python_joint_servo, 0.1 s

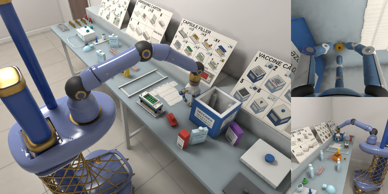R joints 11 65 -15 59 16 57 -79, 641 -197 38, 1 -1 -100, 61 79 0, 38, tips 0 -27 147, 23 13 146, -23 14 146. Torso joints 561. Base. Camera -102 -710 906, 44 57 -69, 79 -61 0
arm.servo_j([0.199, 1.135, -0.264, 1.028, 0.280, 0.995, -1.379])
arm.gripper.move(0.038)
arm.move_thumb(0.000, -0.027, 0.147)
arm.move_index(0.023, 0.013, 0.146)
arm.move_middle(-0.023, 0.014, 0.146)
torso.move(0.561)
base.move(0.000, 0.000, 0.000)

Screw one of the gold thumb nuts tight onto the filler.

arm.servo_j([0.202, 1.157, -0.258, 1.026, 0.281, 0.971, -1.380])
arm.move_thumb(0.000, -0.027, 0.146)
arm.move_middle(-0.024, 0.014, 0.146)
